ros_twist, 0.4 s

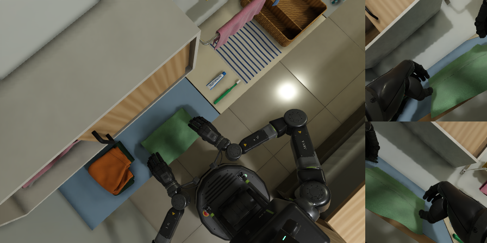R 552 -90 46, 65 10 -75, 74 11 66, 32, tips 15 24 124, 21 70 125, 4 71 125, -13 71 122, -28 73 109. L 556 129 46, 65 -8 -75, -74 10 -66, 25, tips 14 -27 125, 21 -67 125, 4 -67 125, -13 -68 121, -28 -70 110. Base. Camera 507 26 1179, 9 -8 -99, -67 -74 0

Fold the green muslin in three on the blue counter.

right_twist: {linear: {x: -0.097, y: -0.005, z: -0.001}, angular: {x: 0.00, y: 0.03, z: 0.00}}
right_gripper: {position: 0.041}
right_thumb: {thumb_x: 0.000, thumb_y: -0.009, thumb_z: 0.000}
right_index: {index_x: 0.000, index_y: 0.010, index_z: 0.000}
right_middle: {middle_x: 0.000, middle_y: 0.008, middle_z: 0.000}
right_ring: {ring_x: 0.000, ring_y: 0.010, ring_z: 0.000}
right_little: {little_x: 0.000, little_y: 0.010, little_z: 0.000}
left_twist: {linear: {x: -0.099, y: -0.001, z: -0.001}, angular: {x: 0.01, y: 0.03, z: 0.00}}
left_gripper: {position: 0.038}
left_thumb: {thumb_x: 0.000, thumb_y: 0.013, thumb_z: 0.000}
left_index: {index_x: 0.000, index_y: -0.012, index_z: 0.000}
left_middle: {middle_x: 0.000, middle_y: -0.013, middle_z: 0.000}
left_ring: {ring_x: 0.000, ring_y: -0.013, ring_z: 0.000}
left_little: {little_x: 0.000, little_y: -0.013, little_z: 0.000}
cmd_vel: {linear: {x: 0.000, y: 0.000}, angular: {z: 0.000}}
